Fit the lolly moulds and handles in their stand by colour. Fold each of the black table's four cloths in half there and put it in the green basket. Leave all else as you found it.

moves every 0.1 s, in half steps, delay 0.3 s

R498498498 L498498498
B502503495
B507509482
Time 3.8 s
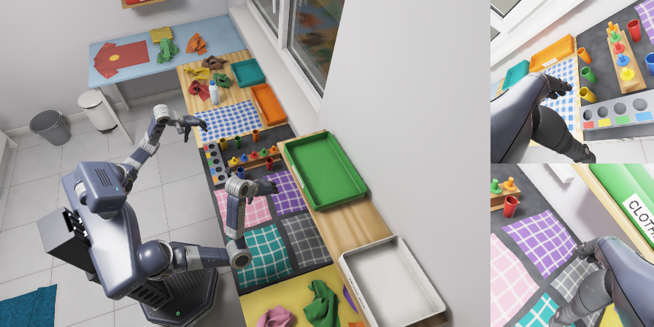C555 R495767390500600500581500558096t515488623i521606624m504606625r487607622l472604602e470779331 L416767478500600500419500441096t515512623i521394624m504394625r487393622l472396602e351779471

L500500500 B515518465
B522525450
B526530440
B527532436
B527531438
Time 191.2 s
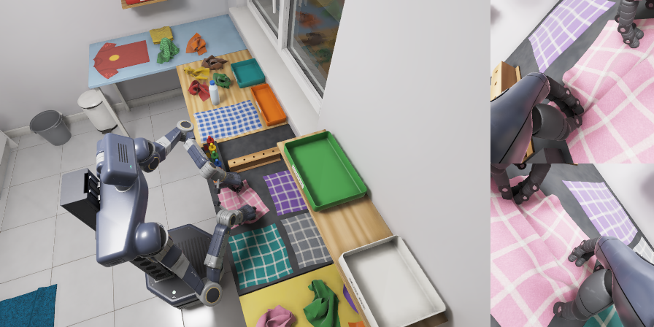C555 R475831391500600500572499570067t515506625i524588625m507589626r490540566l479539560e438807301 L462831433501600500401501484000t516459624i525446626m507446625r490457556l478458551e395780497

Rt500499500
hold
R500500500
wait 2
Rt500495500i500504500m500504500
Rt500494500
Rt500494499
Rt500495499
hold
R498500500t500499500
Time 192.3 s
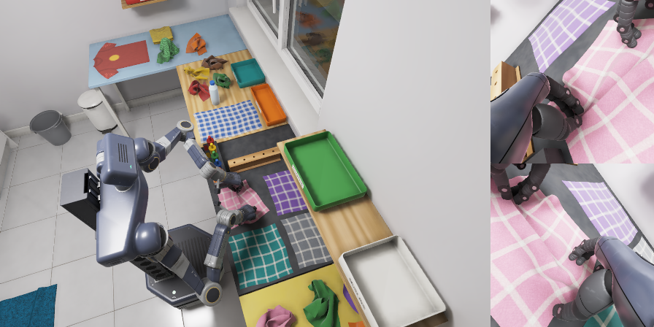C555 R475831391500600500572499570074t515502625i524591625m506592626r490540566l479539560e438807301 L462831433501600500401501484000t516459624i525446626m507446625r490457556l478458551e395780497

Rt500502501
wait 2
Rt500505500i500495500m500496500
Rt500511500m500495500
Rt500511500i500491500m500491500
Rt500511500i500488500m500488500
Rt500511500i500489500m500488500
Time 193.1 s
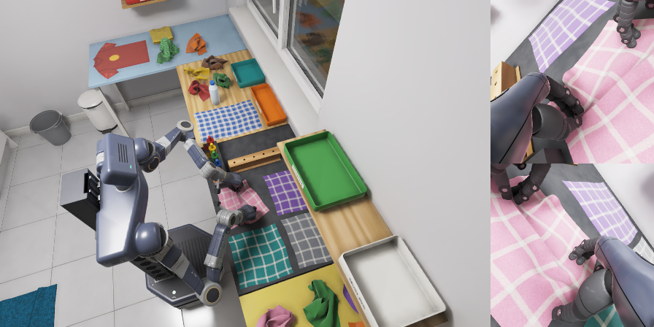C555 R475831391501600500572499570076t515500625i524591625m506592625r490540566l479539560e438807301 L462831433501600500401501484000t516459624i525446626m507446625r490457556l478458551e395780497

Rt500511500i500495500m500495500
Rt501500500
Rt501513498i499493499m500493498r500500499l500500499
Rt502526495i499486498m500486496r500500497l500500497
Rt503537491i498481496m500481495l501500497
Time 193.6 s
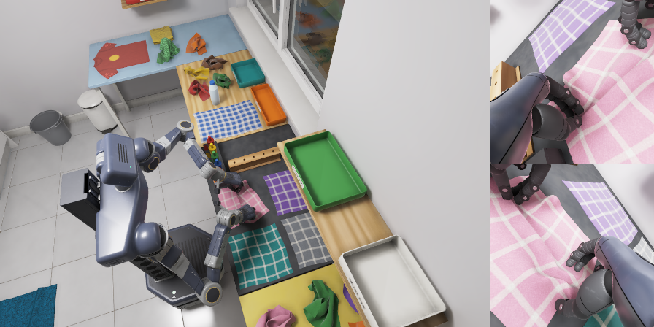C555 R475831391500600500572500570050t515512625i524576625m506578626r490540566l479539560e438807301 L462831433501600500401501484000t516459624i525446626m507446625r490457556l478458551e395780497

Rt503530491i499483496m500484496r500500497
Rt502519493i499486497m500487497r500500497l501501498
Rt501511496i499488498m499490498l501500498
Rt501512495i499487496m499490497r500500497l500500498
Rt501515494i498486496m499489497r500500497l500500498
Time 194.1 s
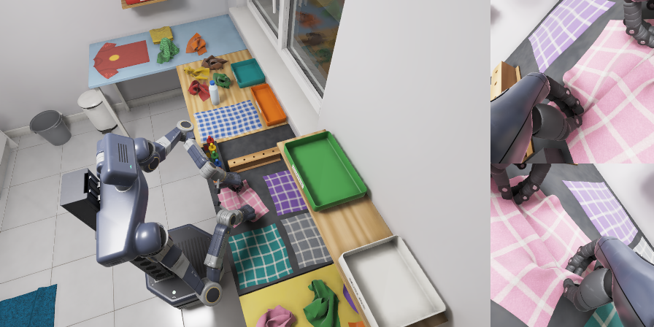C555 R475831392500600500572499570001t517544618i522559622m506560621r490540563l479539557e438807301 L462831433501600500401501484000t516459624i525446626m507446625r490457556l478458551e395780497

Rt501517493i498485495m500489496l500500498
Rt501518492i498484494m500488495r500501497l500501498
Rt502520491i498482493m500487494l500501498
Rm499486494
Rt501521490i496482493r500501499l500501499
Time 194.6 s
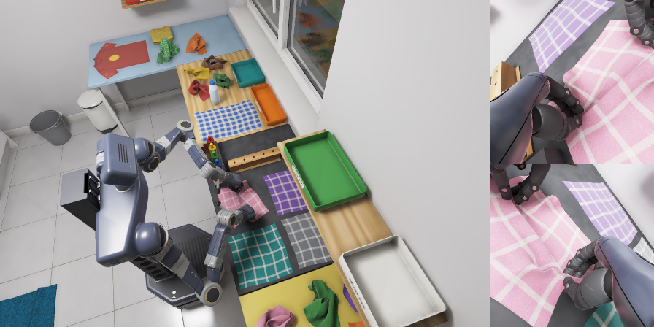C555 R475831391501600501572499570000t517543620i522557625m506555623r490540559l479540553e438807301 L462831433501600500401501484000t516459624i525446626m507446625r490457556l478458551e395780497

Ri496482493m499486493
Rt501523489i497481492r500502499
R500498498 L498500498
R500486498i498481492 L498490496
R500476500i495481492m503488494 L500480496
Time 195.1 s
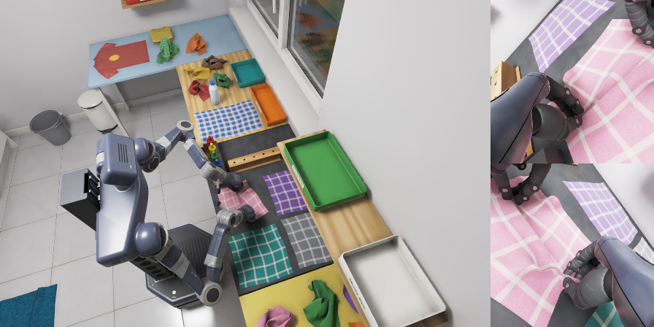C555 R475831392500600501572499570000t517542621i521557626m502551623r490541557l478542551e438807301 L462831433501600500401501484000t516459624i525446626m507446625r490457556l478458551e395780497

R500472500i496480492 L502470498
R498470500t502523488i500479491 L500468498
R500470500t501525487i501480491m498488493 L500470498
R500472500t500526487m497487492 L502470498e510480502
R500472500i493481492m497486492 L502470498
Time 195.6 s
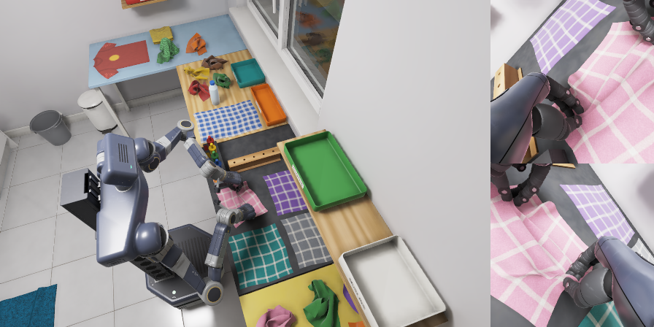C555 R475827391501600501572499570000t518542621i518555625m507550623r490543556l478542551e440805302 L462827432501600500401501485000t516459624i525446626m507446625r490457556l478458551e396779497

R500472500 L502472498
R500472500t498526487 L500474498
R500478500t499527486i495479490 L500476498
R498488500
L498496498
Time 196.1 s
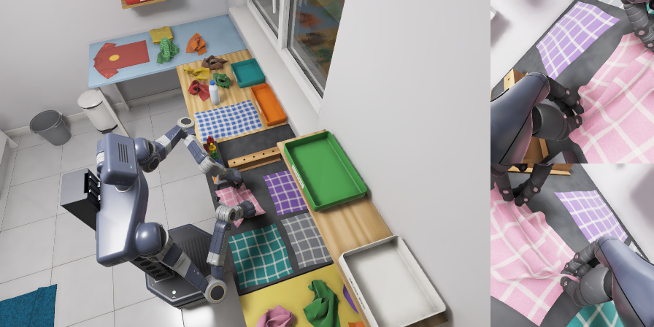C555 R476819392501600500572499570000t521542622i524554626m505547623r490543556l478542551e444802303 L463819432501600500401501484000t516459624i525446626m507446625r490457556l478458551e399774497

hold
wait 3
L498500502
hold
hold
hold
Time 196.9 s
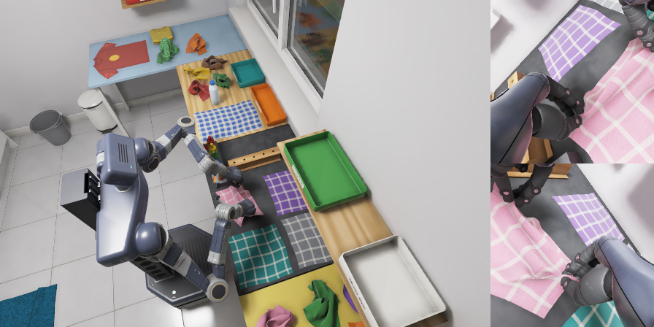C555 R476816392501600500572499570000t521542622i523554626m505547623r490543556l478542551e446800303 L463816432501600500401501485000t516459624i525446626m507446625r490457556l478458551e399773497

hold
R498508498 L500510500
R496518498 L502518500
R494522496 L502522502
R494522496e488508493 L502522502
R494522498 L502524502
R494522498 L502522502e496508500
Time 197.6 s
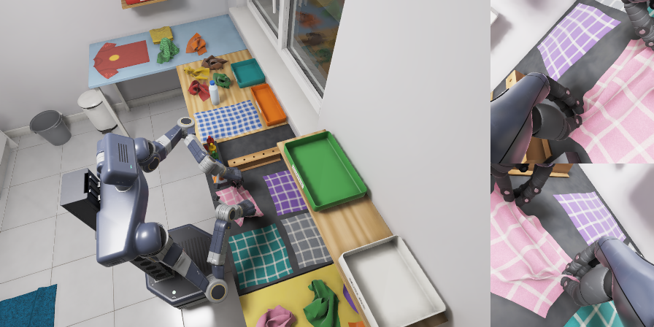C555 R476818392501600500572499570000t521542622i523554626m505547623r490543556l478542551e445801303 L464819432501600500401501485000t516459624i525446626m507446625r490457556l478458551e399774497

R494524496 L502522502e498504500
R494522496 L502522502
R494520496 L500522502
R496520498 L500518502
R498514498 L500514500
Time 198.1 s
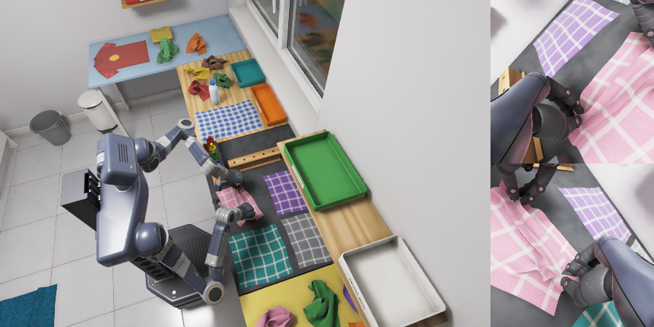C555 R474826391501600500572499570000t521542622i523554626m505547623r490543556l478542551e439805301 L465826433501600500401501485000t516459624i525446626m507446625r490457556l478458551e398778497

R498510498 L498514498
R498510500m499489493 L498512498
R498510500 L498510500
Lt504468483
hold
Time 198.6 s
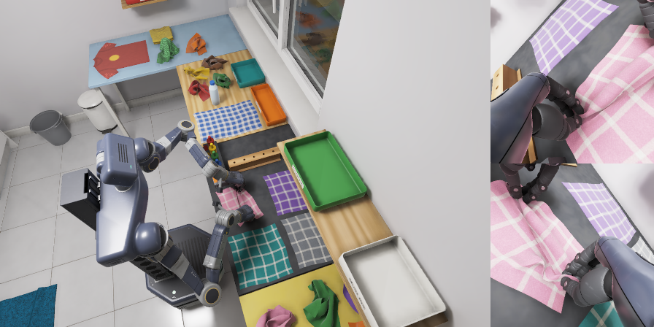C555 R474830390501600501572499570000t521542622i523554626m505547623r490543556l478542551e437807301 L465830433501600500401501485000t516458624i525446626m507446625r490457556l478458551e397779496

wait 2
Rt498518492i498486494m499495497r499499502l500499501 Lt502478489i496511495m499511494r500500502l500501501
Rt495501500i500499498m500508501r500499504l501497503 Lt500497497i498499498m499499498r500501504l501503503
Rt494488502i501512500m500516502r500498508l501498507 Lt499511501i499490500m499491500r500501506l501502507
R498502500t493485503m501517502 Lt499513501i500489500m499489500r500501504
Rt494483502i500510499m500514501 Lt499515502i500490501m500490501
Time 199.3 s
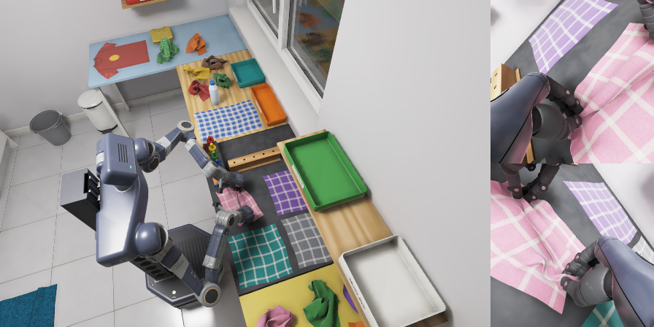C555 R474831390501600501572499570000t521542622i524555626m506548623r490542557l478541552e436808301 L465831433501600500401501484000t516459624i524446626m507446625r490458557l478459552e396780496

Rt496486502i500504499m500505501r500500502l500500502 Lt499514501i500493500m500496500r500500502l500500502
Rt497488501i500500499m499500500r500500502 Lt500511501i500496500
Rt498485501i500503500m500502500l500500501 Lt500511500i500493500m500497500r500500502l500500501
Rt499479500i500509500m500509500 Lt501517500i500486500m500490501r500500502
Rt499479500 Lt501517500i500485500m500490501
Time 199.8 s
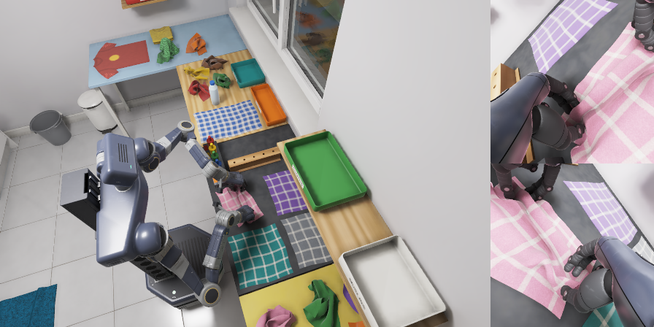C555 R474831391501600501572499570021t514530624i524567625m506567626r490541565l479539559e436808301 L465831433501600500401501485023t515473624i524435625m506435625r490459563l479461558e396780496

R498502498t500482500 Lt501514500i500488500m500491501r500501501
Lt500508500m500494500r500501501
Rt501497500i500499500m500498499 Lt500498500m500499500
Rt502516499i499494499m500493498r500500498l500500499 Lt501480498i500508500m500508498r500500499l500500499
Rt503531495i499487498m500487496r500500497l500500497 Lt502466494i499516499m500515496r500500497l501500497
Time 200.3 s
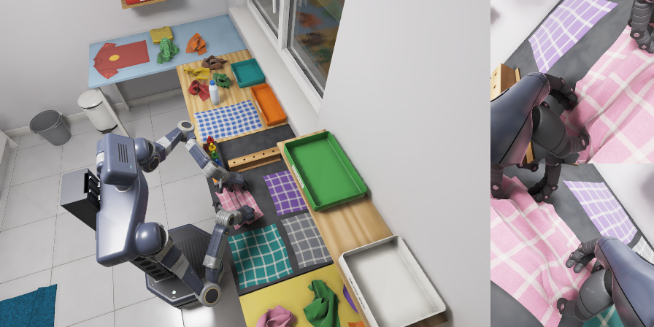C555 R474831391501600500572499570049t513511624i524575625m506575626r490541566l479539559e437808301 L465831433501600500401501485053t515490624i523418625m506426625r490460565l479461559e396780496

Rt504535493i499486497m500487496r500500498l501500498 Lt503464491i499518498m500516495r500500498l501500498
Rt502516497i499496500m500497499 Lt501486497i499507499m500504499
Rt500485503i500513502m500513503r500500502l500500502 L498500498t499517504i500491501m500486503r500500502l500500502
Rt498467506i501523503m500523504 Lt498535507i501482502m500476504
Rt499471504i501519501m500519502 Lt498532505i501482502m500479503
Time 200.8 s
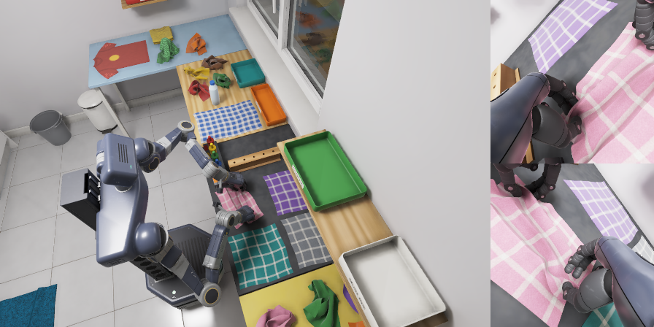C555 R474831390500600500572500570006t517540619i523562623m506562621r490540563l479539557e436808301 L465831433501600500401501485005t517457618i523433624m506440621r490460563l479461557e396780496

Rt499481501r500500501l500500501 Li501484500r500500501l500500501
Rt500488500m500504500 Lt499512500i501489499
Rt500491500 L498502500t500510500i501493499
Rt500492500m500502501 Lt500510499i500501500
Rm500503500 Li500505501
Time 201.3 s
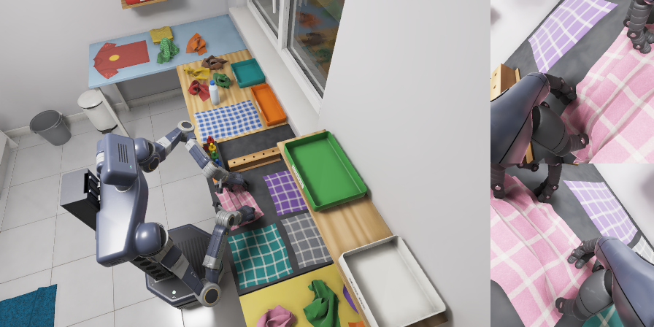C555 R474831391501600500572499570059t515510624i524585625m506584625r490540566l478539559e436808301 L465831433501600500401501484059t515488624i524412625m506415625r491460566l479461559e397780496

Rt500491499i500504500m500506500 Lt500511499i500501501m500496500
Rt500484498i500511500m500515500 Lt500517499i500492500m500489500
Rt500484498m500515500 Lt500517499i500491500m500488500
Rt500486498i500507500m500513500 Lt500513498i500491499m500489499
Rm500508499 Li500498500
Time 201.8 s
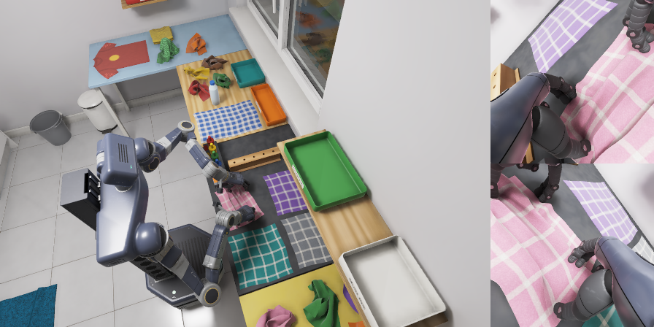C555 R474831391501600500572499570068t515504624i524587625m506588625r490540566l478539560e436808301 L465831433501600500401501485070t515497624i524412626m506413625r491460566l479461559e397780496

Rt500500501 Lt500499501i500501500m500499500
Rt500512503i500496501m500498501 Lt500482503i499508501m500509500r500500498l500500499
Rt501525503i500491501m500488501r500500498l501500498 Lt500492501i500501500m500503500r499500500l500501500
Rt501538501i499485501m500481500r500500497 Lt500483502i499505500m500505500r500500499l500500499
Rt501540498i499483500m500481499l501500497 Lt501473500i499511500m500510500r500499498l500500498
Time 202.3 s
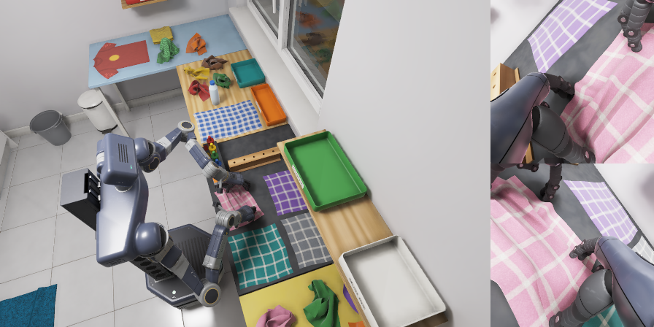C555 R474831390501600500572499570095t515489623i524596625m506603624r490540566l478539560e436808301 L465831433500600500401501484092t515510623i524404625m506401625r491460566l479461559e397780496

Rt501529497i499489500m500488499r500500498 Lt501471500i499513501m500512500r500500498l501500498
Rt501505500i500502501m500501501l500500499 Lt501483501i500503501m500504500l501500499
R500502500t499474502i501516500m500516501r500500502l500500502 Lt500510501i501489501m500488501r500500501l500500501
Rt499458500i501526498m500523500 L502504502t500525498i501479498m500479500r500500502l500500502
Rt499460496i501524497m500519499 Lt500527496i500484498m500482500
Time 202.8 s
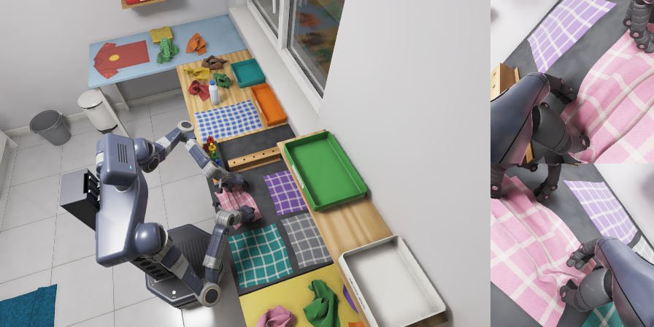C555 R474831391501600500572499570033t516531624i523578627m506582625r490540563l479539556e436808301 L465831433500600500401500485055t515486626i523417626m506416625r490460563l479461557e397780496

Rt500464492i500514497r500500502l500500502 Lt500528493i500489497r500500502
Rt500475492l500500501 Lt500523493l500500501
Rt500490496 Lt500515494
Rt500504502 Lt500503499i500499500
Rt500510504 Lt500494502
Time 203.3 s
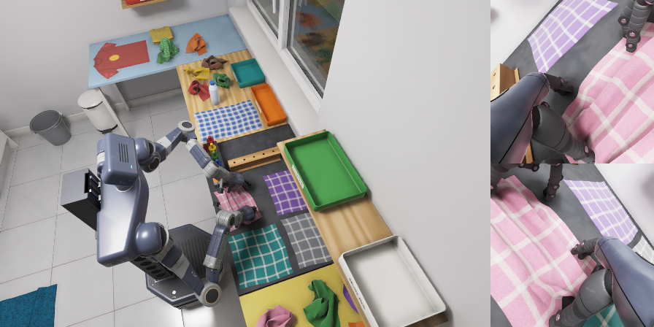C555 R474831391500600500572500570096t515485621i524605624m506605625r491540566l479539559e437808301 L465831433500600500401500484096t515512623i523396625m506394625r490460566l479461559e397780496

Lt500491504
hold
hold
Lt500497501
Lt500497501
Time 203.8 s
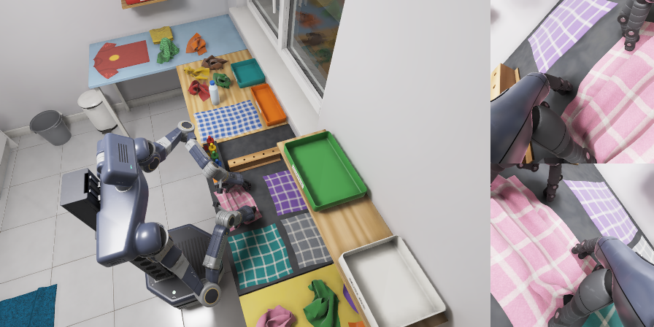C555 R474831390501600500572499570096t515486623i524606624m506606625r491540566l479539560e436808301 L465831433501600500401501485096t515515622i524394624m506393625r490460566l478461560e396780496

Lt500496501m500501500
hold
hold
hold
Lt500497501
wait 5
Lt499497500
hold
Lt500497500
Lt500497500
hold
hold
hold
Lt500499501
Lm500499500
Lt501499501
Lt501499500
hold
hold
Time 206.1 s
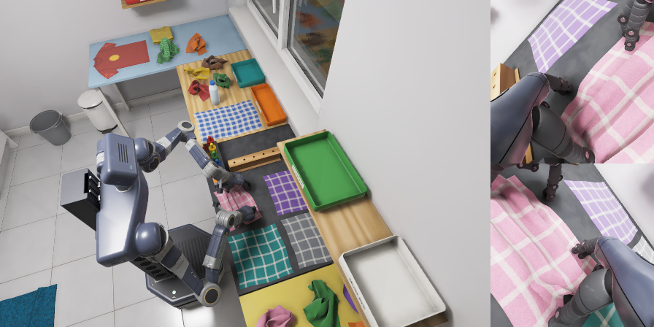C555 R474831390501600500572499570096t515487623i524606624m506606625r491540566l479539560e436808301 L465831433501600500401501485096t515509623i524394624m506394625r490460566l478461560e396780496

Lm500501500
hold
hold
hold
Lt501499500
hold
hold
hold
Lt501499501
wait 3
Lt502500500
hold
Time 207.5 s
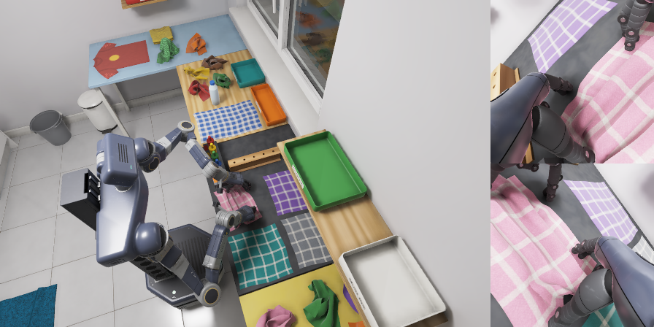C555 R474831391501600500572499570096t515487623i524606624m506606625r491540566l479539560e436808301 L465831433500600500401500485096t515508623i524394624m506394625r490460566l478461560e396780496

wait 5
R498484498 L498484498
R498468498t500501500i500499500 L498468498t501498500i500501500m500501500
R500460500 L498460500t499501500e508478504
R502460502t500506501i500492501m500495500 L500460500t498493501i500507501m500504500e510474504
R510470506500498500500t500509501i500491501m500494500 L504470500t498494501i500508501m500505500
R518482509500496500500t500512501i500488501m500491500 L506482498t499490501i500511501m500509500
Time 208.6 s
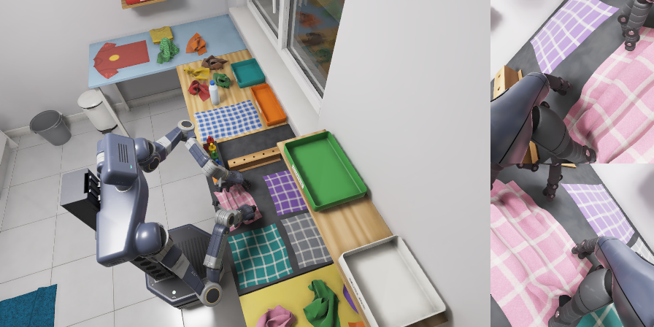C555 R474827390501600500572499570096t515487623i524605624m506606625r491540566l479539560e438807301 L465827433501600500401501485096t517508623i523395624m506394625r490460566l478461560e397779496

R525492511500494500500t500512501i500486500m500487500 L508492498500502500500t500488500i500513500m500512500
R527498511i500487500m500487500 L508498498t500491500i500512500m500512500
R527500511500496500500i500487500m500488500e518484507 L508500498500502500500t500489500i500511500m500512500
R527498511500496500500t499502498i500487500m500488500 L508498498t500489500i500512500m500512500
R527498511500494500500t499508499i500488500m500488500 L508498498500502500500t500489500i500512500m500512500
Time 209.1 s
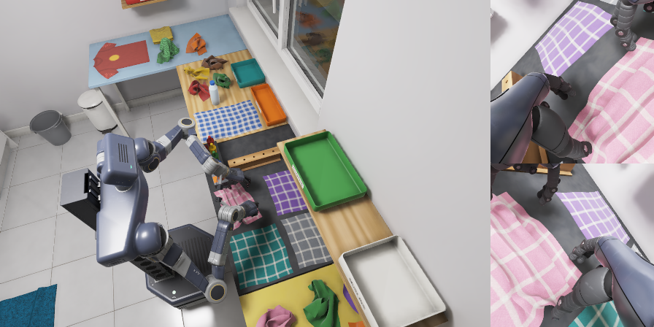C555 R479821393500600500570500572069t516504626i523586625m506591625r491540566l479539560e445802304 L467822433501600500401501485069t515494624i523412625m506408625r490460566l478461560e399775496

R525500511t500504500i500495500m500495500 L508498498t500497500i500505500m500505500
R523500511500496500500t500504500i500496500m500495500 L508498498500502500500t500498500i500505500m500505500
R521498511500496500500t500505500i500496500m500495500 L508498498t500498500i500505500m500505500
R512498505t500505500 Lt500497500
Rt500505500i500496500m500495500 Lt500496500i500505500m500505500
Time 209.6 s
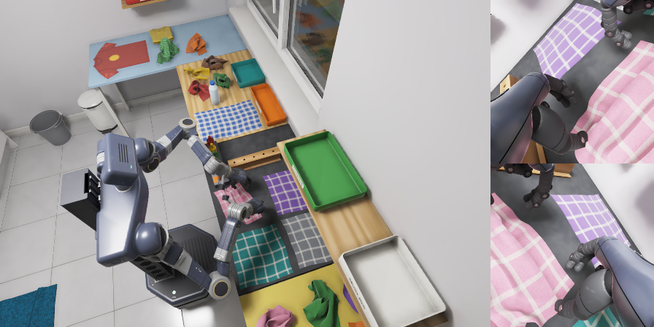C555 R486822396500600500567500574051t515509624i523573625m506578625r491540566l479539560e448799305 L469821432500600500401500487045t515484624i523425626m506421625r490460566l478461560e401775496

Rt500505500i500496500m500496500 Lt500496500i500505500m500505500
R498498498t500505500i500496500m500496500 Lt500496500i500505500m500505500
Rt500505500i500496500m500496500 Lt500496500i500506500m500505500
R498502500t500505500i500496500m500496500 L498504500t500496500i500506500m500505500
R498514500t500505500i500496500m500496500 L498516500t500495500i500506500m500505500
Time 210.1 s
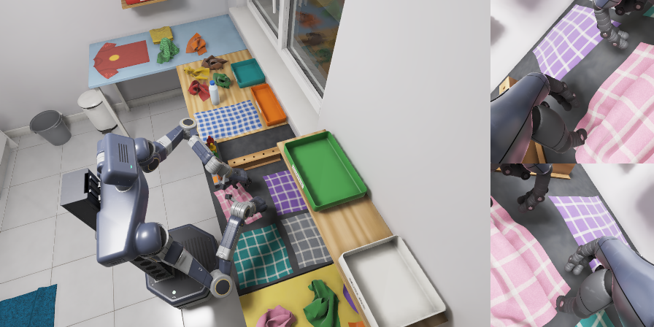C555 R489821397500600500566500575037t515516624i523567625m506570625r491540566l479539560e450798307 L470821432500600500401500487033t515479624i523433626m506429625r490460566l478461560e401775495

R498526500t500505500i500496500m500496500 L498526500t500495500i500506500m500505500
R498530498t500505500i500496500m500496500 L498530498t500495500i500506500m500505500
R498528498t500505500i500496500m500496500 L498528498t500495500i500506500m500505500e498510498
R498524500t500505500i500495500m500495500 L498522498t500495500i500506500m500505500
R500518500t500506500i500495500m500495500 L500518500t500495500i500506500m500505500
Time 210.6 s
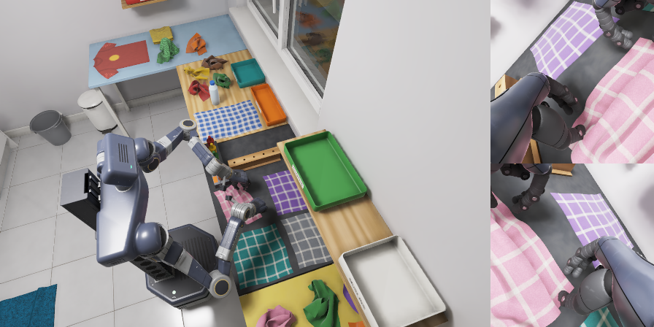C555 R489826397500600500566500575023t515524624i523560625m506564625r491540566l479539560e448800307 L470826432500600500401500487017t515472624i524443626m506438625r490460566l478461560e400778495

R500514498t500506500i500495500m500495500 L500514500t500495500i500507499m500505500
R498510498t500505500i500495500m500495500 L498510500t500495500m500505500
R498504500t500505500i500496500m500495500 Lt500494500i500504499m500505500
Rt500506500i500494499m500495500 Lt500494500m500505500
Rt500507500i500494499m500495500 Lt500493500m500505500
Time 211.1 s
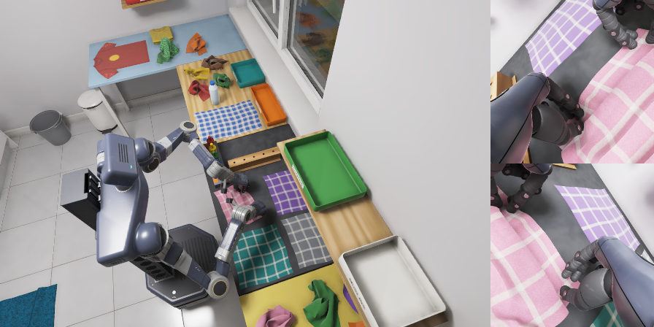C555 R489831397500600500566500575009t515531625i524554626m506557625r491540566l479539560e446802307 L470831432500600500401500487004t515467625i524451625m506444625r490460566l478461560e400779495

Rt500508499m500495500 Lt500497499m500505500
Rt500503499m500495500 L502506502t501485495i498505498m500505497r500500499l500500499
R506504502t501514496i499497499m500496498r500500499 L508506504t503472488i496511495m499510493r500500497l501500497
R512504503t503527490i497492496m499491494r500500497l500500498e506492500 L514506505t505461481i494516492m498514490
R514504503t504539482i495487493m498487491 L516504507i494514492r500500497l501499497
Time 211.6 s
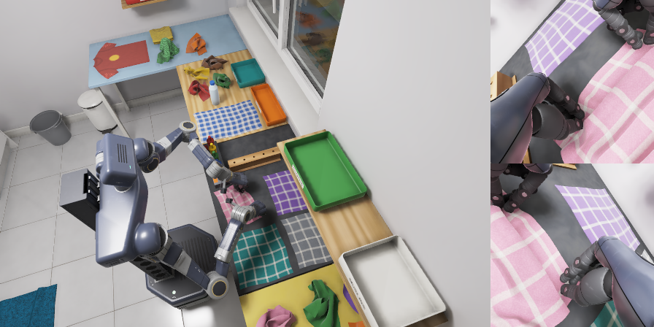C555 R488831397499600500566500575000t515534626i523546624m506550625r491540566l479539560e446802307 L470831432500600500401500488000t515464626i524453625m506452626r490460566l478461560e400779495

R512502503t505536482i494486493r500500497l501500497 L514502507t505466482i493513493r500500497l501499497
R512500503r500500497l501501497 L514502505
R512500503 L514502505i494515492r500500497l500500498
R512500501m498489493r499500497l500500498 L514502505r500500497l500500498
R512500501r499500497l500500498 L516502507l500500498
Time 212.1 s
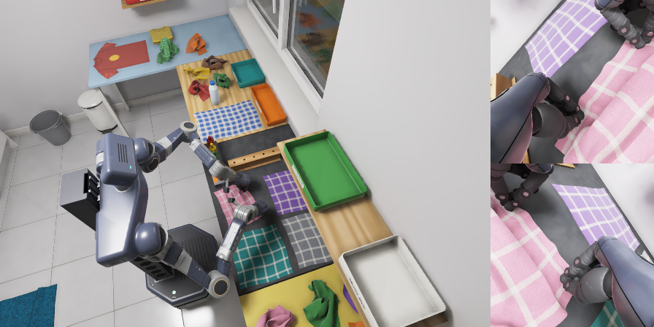C555 R491831397499600500566501575000t515542624i524546624m506545623r491540563l479539557e447801307 L474831433500600500401500488000t515456624i523454624m506453624r490460562l479460555e401779494

R512500501l500500498 L516500507r500499497l500499498
R510500502r500501497l500501498 L514500507t505469483
R510500504l500501498 L514500505l500499499
R510500504 L514500505r499499499l500499499e508492498
R510500502r500501499l500501499 L514500505
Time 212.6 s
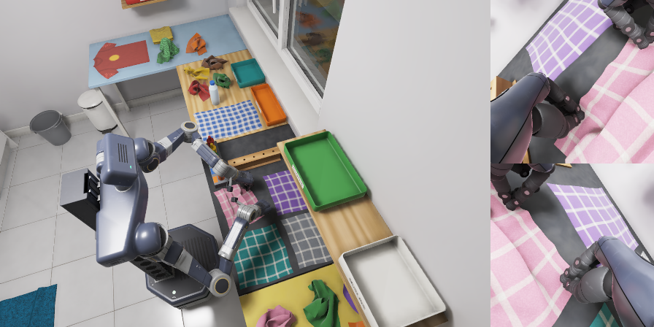C555 R495831398500600500566500575000t515543624i524546624m506545623r490540559l479540553e448800308 L478831434500600500401500487000t515456623i524455624m506453624r491459558l479460552e402779493

R512500501r500501499l500501499 L514500505r499499499
R512500501r500502499 L514500505i494514493r500498499
R510500502 L512500505
L506500502
hold
